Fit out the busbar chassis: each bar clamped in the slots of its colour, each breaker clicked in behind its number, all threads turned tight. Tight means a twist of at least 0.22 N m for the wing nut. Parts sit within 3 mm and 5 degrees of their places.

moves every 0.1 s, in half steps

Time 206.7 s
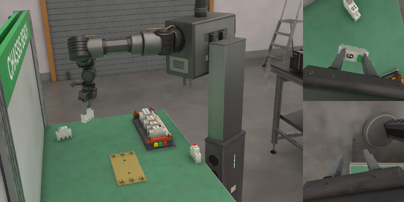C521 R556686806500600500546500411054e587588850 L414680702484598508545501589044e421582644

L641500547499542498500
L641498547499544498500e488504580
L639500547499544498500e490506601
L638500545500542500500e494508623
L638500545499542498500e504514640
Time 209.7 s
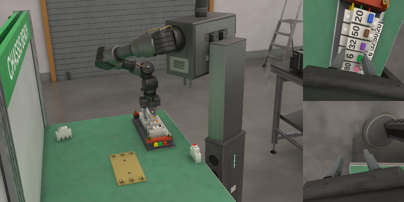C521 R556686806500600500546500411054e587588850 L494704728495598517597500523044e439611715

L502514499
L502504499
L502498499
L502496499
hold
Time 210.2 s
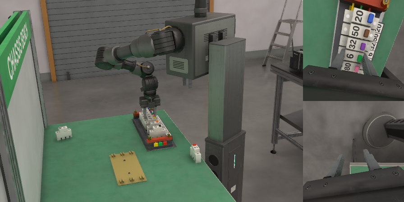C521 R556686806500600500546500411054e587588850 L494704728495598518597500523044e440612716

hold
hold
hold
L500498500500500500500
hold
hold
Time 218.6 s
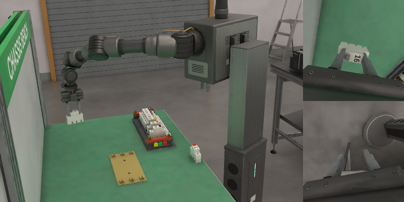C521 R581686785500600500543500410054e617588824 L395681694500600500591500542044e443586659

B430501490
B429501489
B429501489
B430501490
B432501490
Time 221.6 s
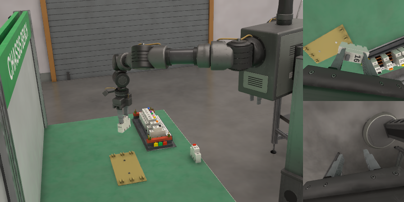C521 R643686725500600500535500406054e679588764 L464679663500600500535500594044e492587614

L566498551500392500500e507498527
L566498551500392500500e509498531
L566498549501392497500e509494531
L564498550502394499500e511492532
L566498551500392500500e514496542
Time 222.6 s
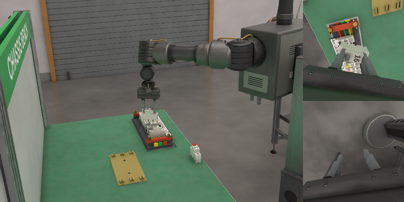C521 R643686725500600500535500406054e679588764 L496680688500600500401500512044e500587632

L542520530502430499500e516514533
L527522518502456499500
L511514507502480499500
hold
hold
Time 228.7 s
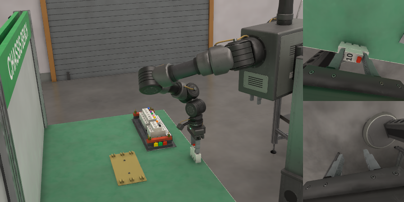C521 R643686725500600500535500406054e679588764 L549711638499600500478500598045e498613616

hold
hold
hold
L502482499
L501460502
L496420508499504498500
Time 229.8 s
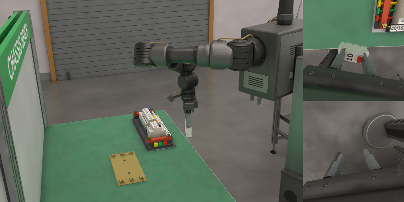C521 R643686725500600500535500406054e679589764 L539680651500600499508501600044e494587620

L411476617500576500500
L411492622502580499500e512476534
L412498624503582501500
L412498624503580501500
L412500624501580502500
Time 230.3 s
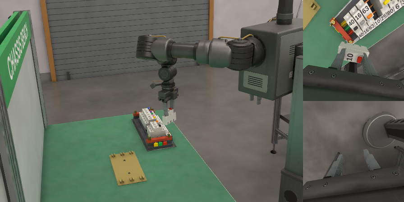C521 R643686725500600500535500406054e679588764 L518678681501600499568500573044e498582629

L413502621501580502500
L417508615503576501500
L422516605503570501500
L442522577503552503500
L465524546501532504500
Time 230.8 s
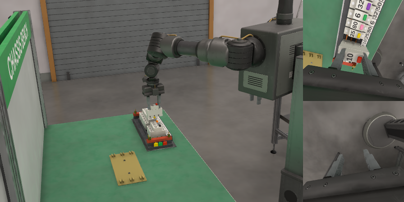C521 R643686725500600500535500406054e679588764 L500682705501600500596499527044e511583649

L488518519501514502500
hold
hold
hold
L499500498
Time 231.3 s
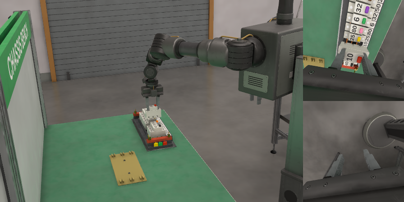C521 R643686724500600500535500406054e679588764 L499683706500600500597500523044e514586653

hold
hold
L499500498
hold
L501500497
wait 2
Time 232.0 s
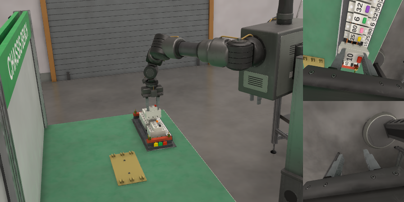C521 R643686725500600500535500406054e679588764 L499684706500600500597500523044e513586652

L500498500
L500506500
L500520500
L500544500
L498570501
L500578500
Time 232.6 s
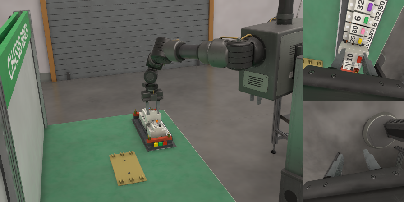C521 R643686724500600500535500406054e679588764 L499692706500600500597500523044e515592654

L502568499
L500550500
L500540500
L500534500
L500530500
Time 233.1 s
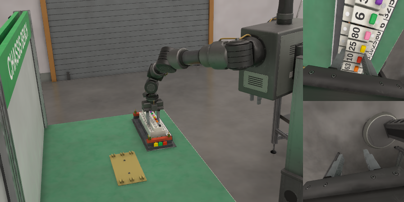C521 R643686724500600500535500406054e679588764 L499704706500600500597500523044e520602657

hold
L500518500
L500510500
L499500498
L499496498
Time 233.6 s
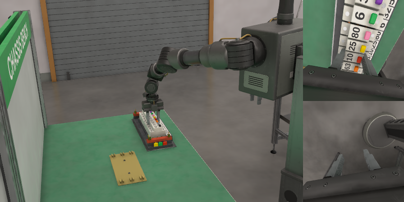C521 R643686724500600500535500406054e679589764 L499704706500600500597500523044e520602657

hold
hold
hold
hold
L500496500500500500510
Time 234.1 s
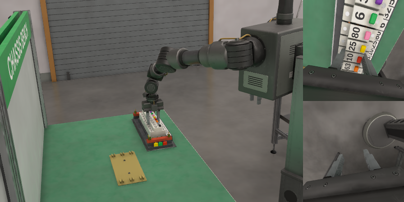C521 R643686725500600500535500406054e679588764 L499704706500600500597500523044e520602656

hold
L500498500
hold
L502500499
L500488500
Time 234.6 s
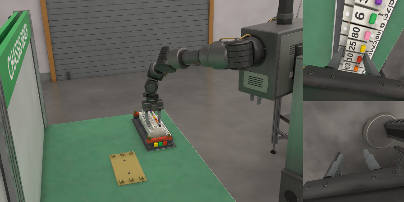C521 R643686725500600500535500406054e679588764 L499704706500600500597500523054e520602656

L500472500
L501444497
L502420499500500500536
L499404498
L500408500
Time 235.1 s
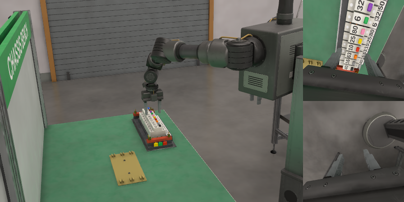C521 R643686724500600500535500406054e679588764 L499687706500600500597500523070e514590653

L500426500
L502454499
L502478499
hold
hold
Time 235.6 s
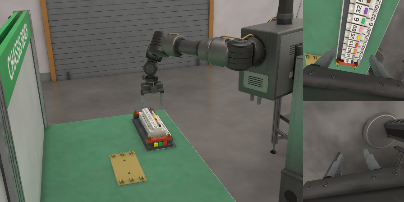C521 R643686725500600500535500406054e679588764 L499679706500600500597500523090e512583651

hold
hold
hold
hold
hold
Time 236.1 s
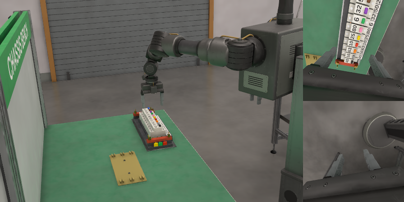C521 R643686725500600500535500406054e679588764 L499679706500600500597500523090e513583652

hold
hold
hold
hold
hold
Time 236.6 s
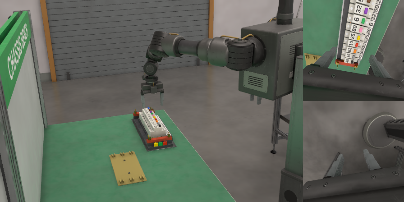C521 R643686725500600500535500406054e679588764 L499679706500600500597500523090e513583652

done
